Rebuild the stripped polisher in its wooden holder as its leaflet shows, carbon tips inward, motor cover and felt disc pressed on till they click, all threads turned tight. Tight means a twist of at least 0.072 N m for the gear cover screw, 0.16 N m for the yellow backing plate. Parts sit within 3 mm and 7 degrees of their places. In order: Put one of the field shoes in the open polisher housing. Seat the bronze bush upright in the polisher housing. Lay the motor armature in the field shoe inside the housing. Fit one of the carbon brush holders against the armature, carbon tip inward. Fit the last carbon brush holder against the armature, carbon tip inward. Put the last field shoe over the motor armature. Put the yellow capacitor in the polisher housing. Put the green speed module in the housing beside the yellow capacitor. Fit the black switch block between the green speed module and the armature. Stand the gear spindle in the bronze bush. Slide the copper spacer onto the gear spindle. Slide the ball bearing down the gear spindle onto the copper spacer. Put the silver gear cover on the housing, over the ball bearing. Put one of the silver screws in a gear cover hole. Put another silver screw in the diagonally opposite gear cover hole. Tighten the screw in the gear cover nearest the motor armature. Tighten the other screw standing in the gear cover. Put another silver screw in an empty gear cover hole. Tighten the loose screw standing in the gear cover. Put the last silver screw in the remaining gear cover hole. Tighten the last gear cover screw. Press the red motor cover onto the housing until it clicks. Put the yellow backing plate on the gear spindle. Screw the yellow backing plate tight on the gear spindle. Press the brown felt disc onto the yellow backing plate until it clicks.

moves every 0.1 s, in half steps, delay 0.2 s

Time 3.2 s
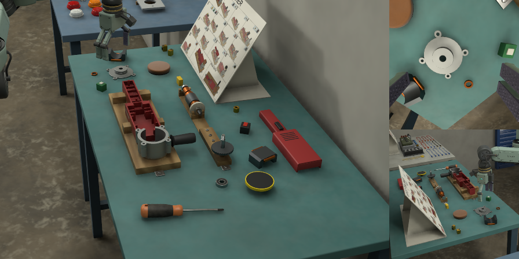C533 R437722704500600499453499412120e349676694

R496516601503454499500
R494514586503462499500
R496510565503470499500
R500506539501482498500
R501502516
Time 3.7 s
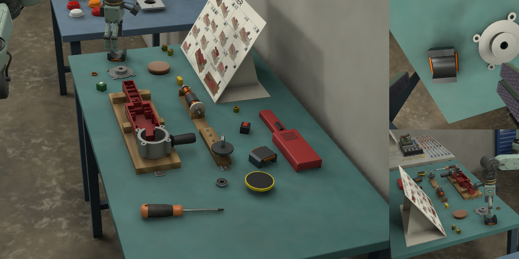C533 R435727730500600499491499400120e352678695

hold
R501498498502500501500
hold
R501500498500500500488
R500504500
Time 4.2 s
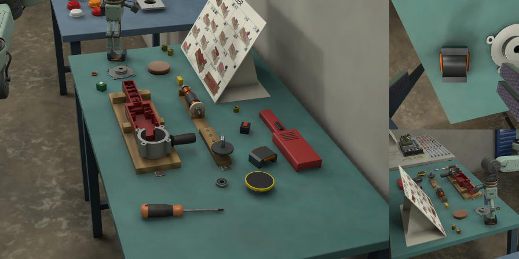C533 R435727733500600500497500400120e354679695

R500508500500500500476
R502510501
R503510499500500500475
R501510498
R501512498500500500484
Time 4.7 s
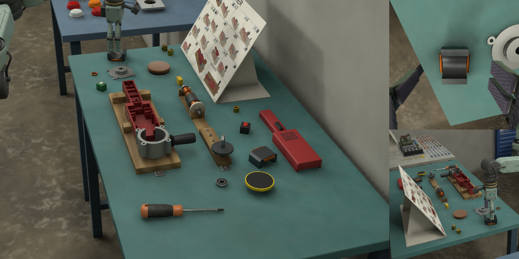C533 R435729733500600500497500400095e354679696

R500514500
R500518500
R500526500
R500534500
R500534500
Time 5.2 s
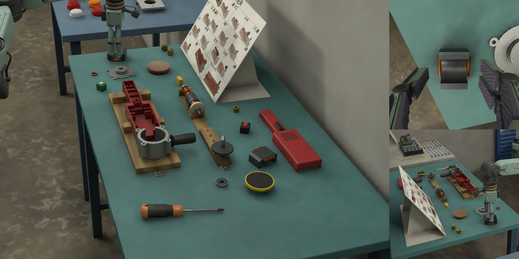C533 R435732733500600500497500400075e354681696

R500530500
R500518500
R500508500
hold
R500500500500498500469
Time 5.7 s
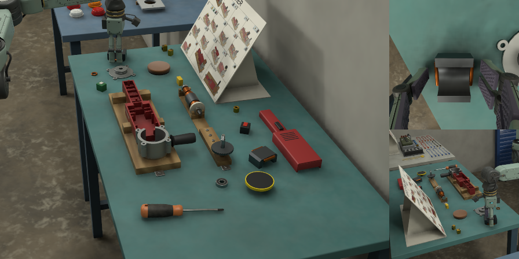C533 R435739733500600500497500400075e353684697

hold
R500500500500500500500
hold
hold
hold
hold
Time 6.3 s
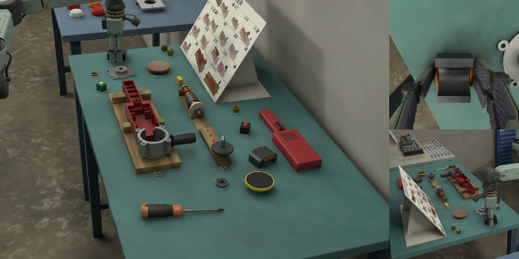C533 R435739733500600500498500400057e353684697

hold
hold
hold
R500492500
R501480496
R506456480
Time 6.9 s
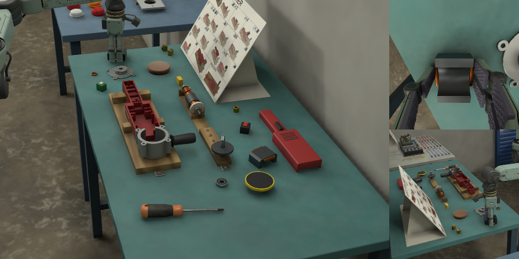C533 R435739733500600500498500400056e353684697

R512436457500498500500
R519438426500494500500
R525454403500492500500
R530464389500492500500
R530466389500492500500
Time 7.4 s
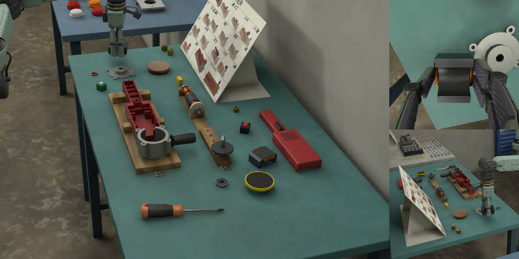C533 R438728722500600500500500400056e353679695

R531466388499492502500
R531466388497492501500
R529468391498492499500
R530468389498492499500
R530470389500492500500
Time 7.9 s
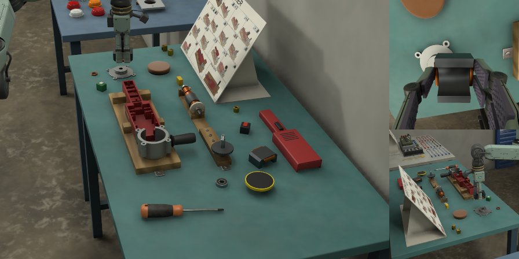C533 R446720693500600500508500400056e356671693

R531474388499494502500
R531484388498492499500e555492494
R532492386498492499500e563510500
R532498386498492499500
R531498388499492502500e569488484
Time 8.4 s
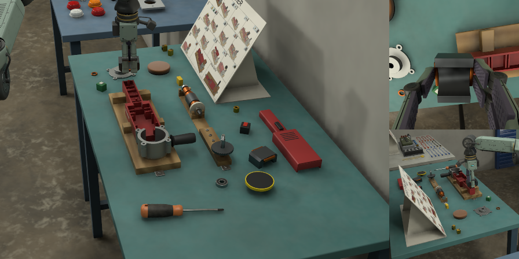C533 R453715665500600501515500401056e366664691

R529498387500492500500e580508487
R530498385498492499500e586510481
R529498387498492499500
R530496389500492500500e585494464
R531496388500492500500e592508461
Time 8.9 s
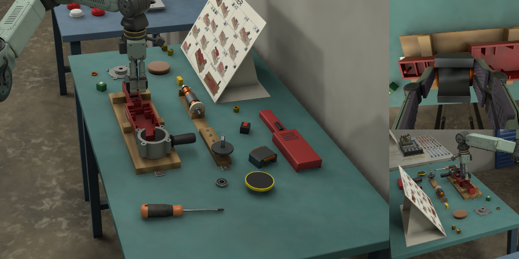C533 R461715635500600500522500402056e386665687

R531502388498492499500e588508456
R523518409498494499500
R516530438498496499500
R509532470
R504522491
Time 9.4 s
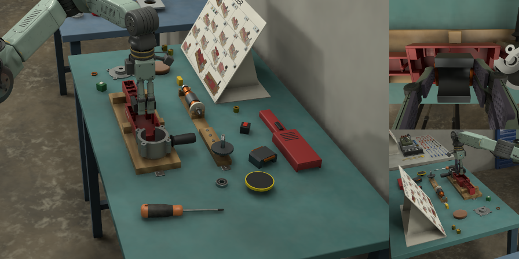C533 R468717609500600501528501404056e407665677

R500510500
hold
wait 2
R500498500
R500500500500498500500
R498504499
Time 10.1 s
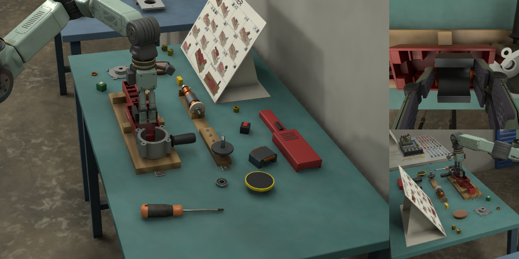C533 R469722606500600500529500404056e410667675

R498506499
R500508500
R500508500
R500510500
R500508500
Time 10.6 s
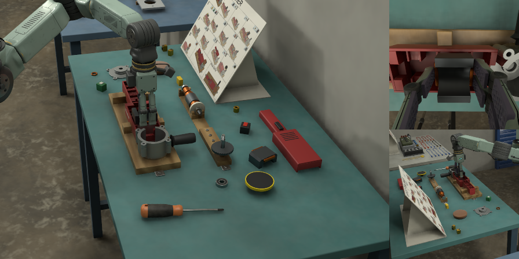C533 R469724606500600500529500404056e410667675

R500508500
R500508500
R500508500
R500508500
R500508500
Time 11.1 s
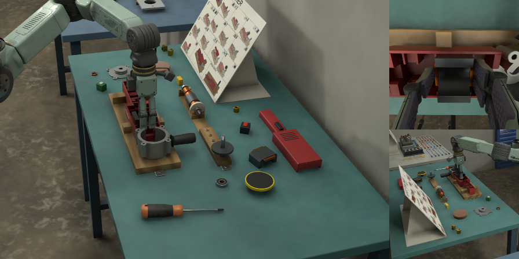C533 R469727606500600500529500404056e411668676

R498508499
R497508501
R499508502
R500508500
R500508500
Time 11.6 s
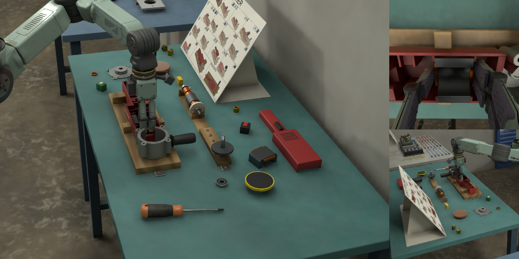C533 R468729606500600500529500404056e411670676

R500508500
R500506500
R500504500
R500502500
hold
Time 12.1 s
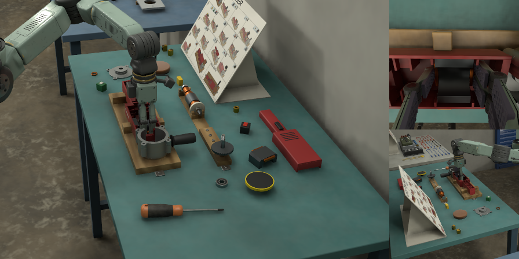C533 R469732606500600500529500404056e411671676

R500498500
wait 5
R500500500500500500510
R500500500500500500507
hold
hold
hold
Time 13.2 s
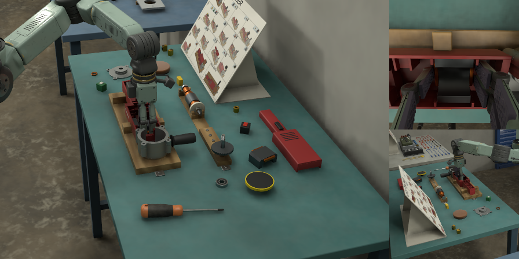C533 R469732606500600500529500404064e411671676

hold
R500486500
R500470500
R500452500
R498442499
R500440500
R500444500
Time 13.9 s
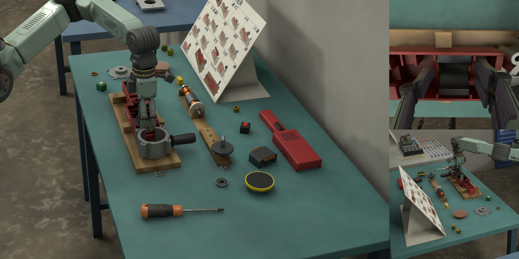C533 R469726606500600500529500404064e411668676

R500468500
R500488500
hold
hold
B504499501
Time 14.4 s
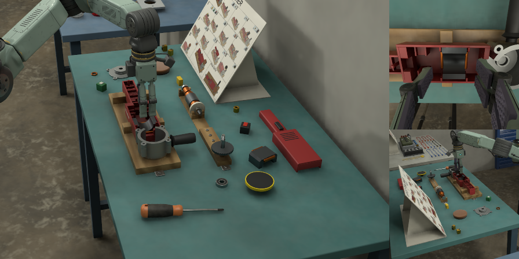C533 R468716606500600500529500404063e409664674

B514495505
B529490510
B543486515
B553484518
B556483519
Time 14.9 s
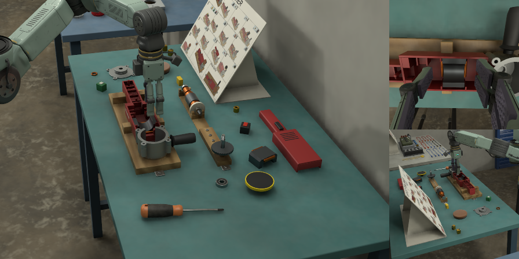C533 R476715608500600500531500405063e414663675

B554483518
B544485515
B531490511
B516495506
hold
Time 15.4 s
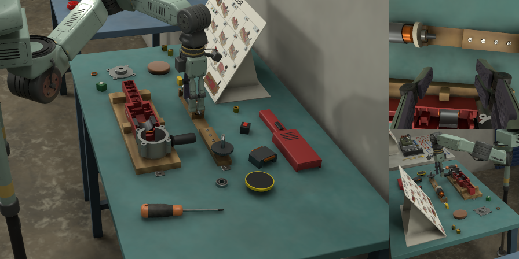C533 R503716617500600500537500407064e437664679

hold
R514506515502524501470 B500500500
R535514531502552504500
R551524542503572507500
R556526548504582508500
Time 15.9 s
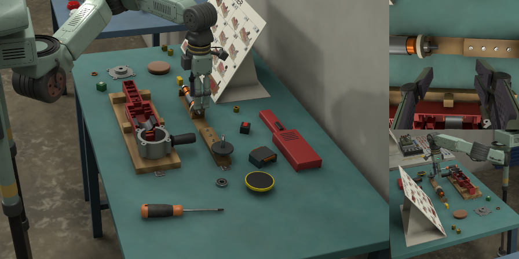C533 R507716620499600501527501404060e441664680

R557524551504588508500
R560526553505590506500
R560526553504590505500
R559526552504590505500
R559526552505588506500e522500481
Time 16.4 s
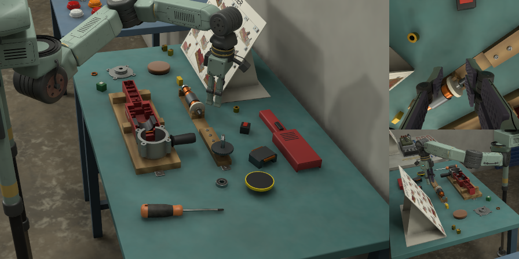C533 R522723632494600506455503411033e450674679

R557524551505584506500e521494480
R548518540504572505500e519500484
R536514532503556502500
R520508516503530499500
R509502508501512498500
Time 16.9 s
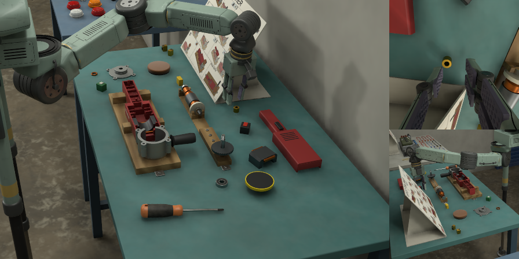C533 R535729644495599512407499463033e456677674

hold
R500500500
R499502497
R499518497
R502534497
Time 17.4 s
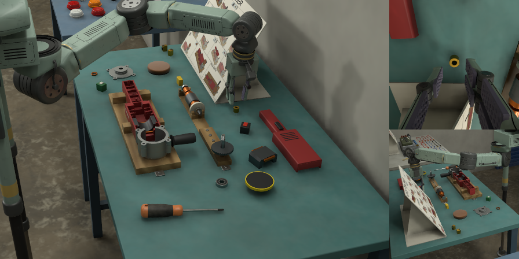C533 R537730646496599513404500472033e457678674

R501538498
R501528498
R500516500
hold
hold
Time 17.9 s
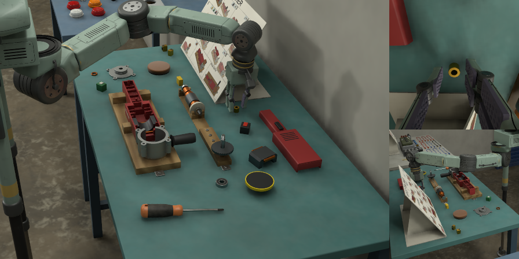C533 R537737645496599514404500471034e457681675

R500498500499500502473
hold
R500500500
hold
hold
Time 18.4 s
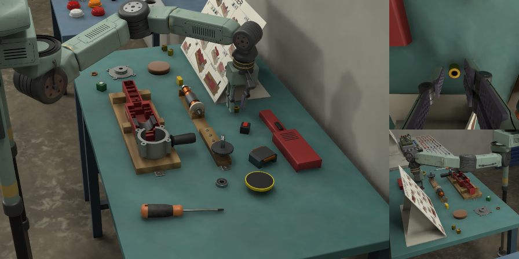C533 R537737645495599513404499471026e458681674

hold
hold
hold
hold
hold
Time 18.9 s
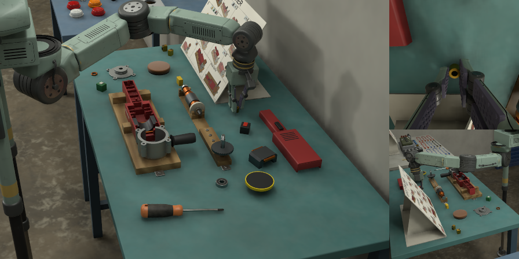C533 R537737645496599513404499471015e458681674

R500492500
R497482498
R487458487
R473444472498500499500
R452446450
R434462433496500499500
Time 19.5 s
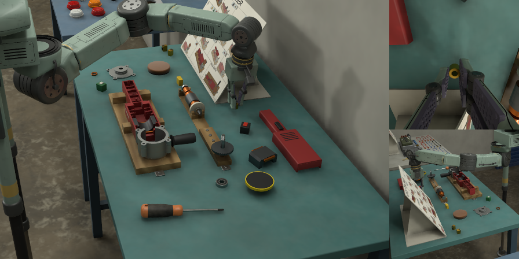C533 R536731643496599513404500472015e457679674

R427472423496500499500
R423474421494498501500
R425474422494500501500
R427474423494500501500
R425474419494500501500
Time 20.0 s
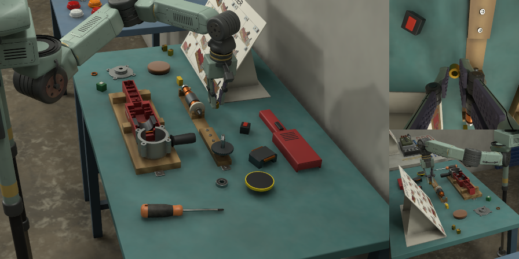C533 R518722626498599510404501471015e451672677

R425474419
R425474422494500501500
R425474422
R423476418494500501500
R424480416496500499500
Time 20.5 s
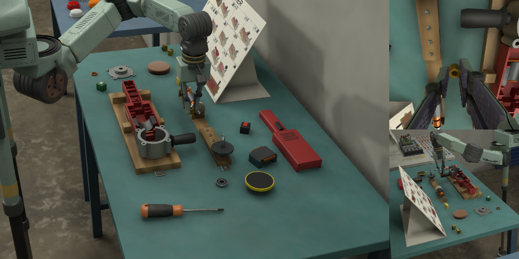C533 R499715606499600506404500471015e449667676

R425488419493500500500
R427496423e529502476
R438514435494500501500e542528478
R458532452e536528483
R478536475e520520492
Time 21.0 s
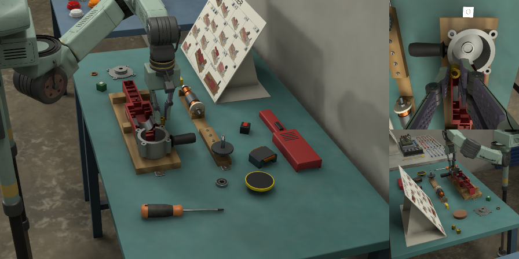C533 R480712586500600503404501471015e452662671

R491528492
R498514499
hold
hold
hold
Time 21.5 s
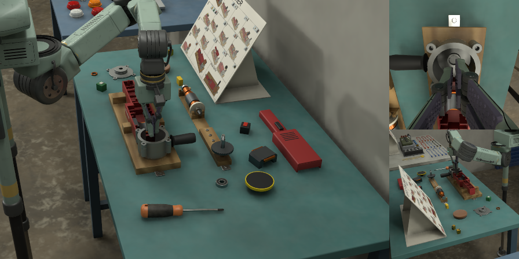C533 R476718582499600502404500471003e457666668

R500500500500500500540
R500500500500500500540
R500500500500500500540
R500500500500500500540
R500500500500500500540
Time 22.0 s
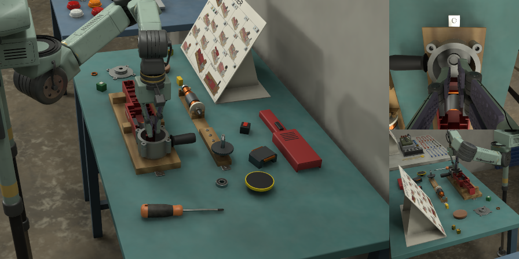C533 R476718582499600502404500471014e457666668

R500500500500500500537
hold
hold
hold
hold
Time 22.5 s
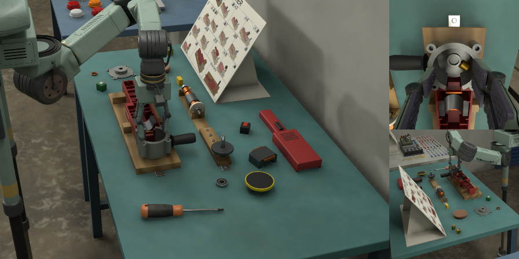C533 R476718582499600502404500471058e457666668

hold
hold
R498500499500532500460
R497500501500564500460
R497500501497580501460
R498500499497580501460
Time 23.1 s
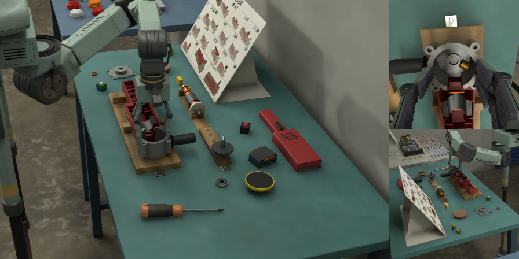C533 R475718581499600502401500486062e458667668

R498500499500582500500e507514500
R498500499500582500500e503504499
R496500499500580500500e501504503
R496502499497580501500e498504503
R497500501497580501500
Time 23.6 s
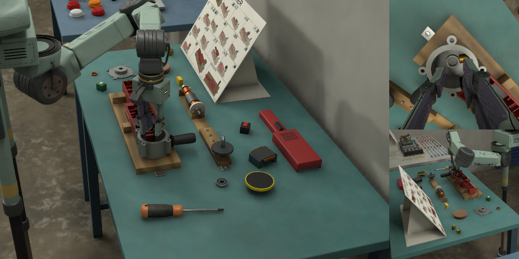C533 R475718581500600501416500555021e461674669

R497500501497580501500e495500504
R498500499497582501500e498502503
R498500499498582499500e492490504
R498500499497582501500e501506503
R497500501497582501500e498504503
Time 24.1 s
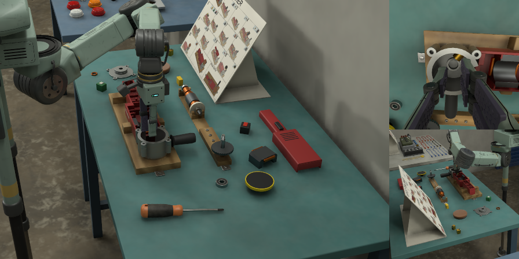C533 R474718581499600498473501596019e461676670

R496500499496582499500e499510504
R497500501496576499500
R498500499498548499500
R500502500500520500500
hold
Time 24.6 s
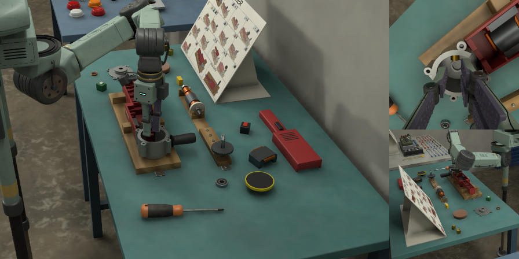C533 R473718581498600496541505591019e461678670

hold
hold
R500504500
R501508498
R501512498
R500512500
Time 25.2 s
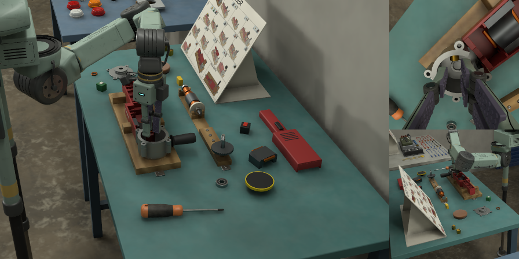C533 R473719581498600496544504589020e462680670

R500512500
R500512500
R500514500
R500512500
R500512500
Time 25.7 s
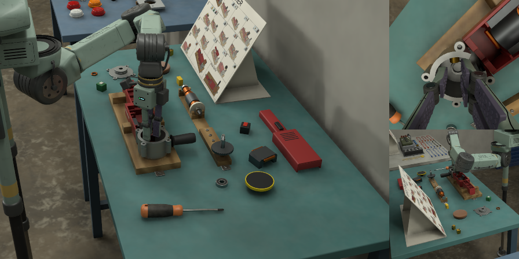C533 R473722581498600496544504589020e462681670

R500512500e497500505
R500512500
R500512500
R500512500
R500512500
